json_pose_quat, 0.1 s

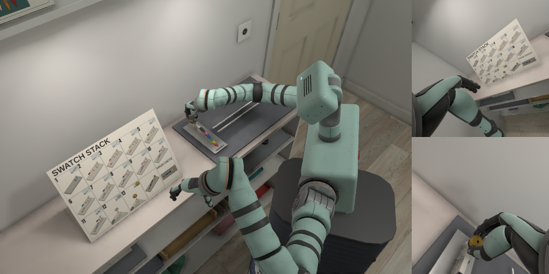R 604 -176 75, 0 0 -100, 79 -62 0, 21, tips 13 21 105, 20 53 105, 5 55 105. L 420 357 329, 0 0 -100, -100 0 0, 81, tips 13 10 103, 18 -89 104, 3 -90 105. Base. Camera 235 860 1184, 19 -64 -75, -96 -29 0
{"right": {"position": [0.604, -0.176, 0.075], "rotation": [0.000, -0.899, -0.437, -0.001], "gripper": 0.021, "thumb": [0.013, 0.021, 0.105], "index": [0.020, 0.053, 0.105], "middle": [0.005, 0.055, 0.105]}, "left": {"position": [0.420, 0.357, 0.329], "rotation": [0.001, 0.707, -0.707, 0.000], "gripper": 0.081, "thumb": [0.013, 0.010, 0.103], "index": [0.018, -0.089, 0.104], "middle": [0.003, -0.090, 0.105]}, "base": [0.000, 0.000, 0.000]}

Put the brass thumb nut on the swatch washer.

{"right": {"position": [0.604, -0.177, 0.075], "rotation": [0.002, -0.900, -0.436, -0.001], "gripper": 0.024, "thumb": [0.013, 0.019, 0.105], "index": [0.020, 0.056, 0.105], "middle": [0.005, 0.058, 0.105]}, "left": {"rotation": [0.001, 0.707, -0.707, -0.001]}}
